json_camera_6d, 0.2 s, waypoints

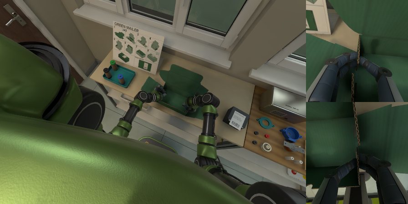R 251 48 907, 2 37 93, 90 41 -18, 0, tips 0 -5 144, 12 9 146, -12 9 146. L 68 -93 970, 36 -43 83, 89 41 -17, 0, tips 0 9 145, 12 -5 145, -12 -5 147. Base. Camera 909, 0 -39 -92
{"right": {"position": [0.251, 0.048, 0.907], "rotation": [0.442, -0.836, 0.325, 0.897, 0.405, -0.177], "gripper": 0.000, "thumb": [0.000, -0.005, 0.144], "index": [0.012, 0.009, 0.146], "middle": [-0.012, 0.009, 0.146]}, "left": {"position": [0.068, -0.093, 0.970], "rotation": [0.270, -0.800, -0.537, 0.894, 0.415, -0.169], "gripper": 0.000, "thumb": [0.000, 0.009, 0.145], "index": [0.012, -0.005, 0.145], "middle": [-0.012, -0.005, 0.147]}, "base": [0.000, 0.000, 0.000]}

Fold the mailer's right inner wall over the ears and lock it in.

{"right": {"position": [0.256, 0.049, 0.910], "rotation": [0.438, -0.841, 0.318, 0.899, 0.402, -0.174], "gripper": 0.000, "thumb": [0.000, 0.014, 0.133], "index": [0.012, -0.008, 0.138], "middle": [-0.012, -0.009, 0.138]}, "left": {"position": [0.071, -0.087, 0.972], "rotation": [0.266, -0.758, -0.596, 0.898, 0.419, -0.133], "gripper": 0.000, "thumb": [0.000, -0.012, 0.134], "index": [0.012, 0.011, 0.137], "middle": [-0.012, 0.015, 0.136]}, "base": [0.000, 0.000, 0.000]}
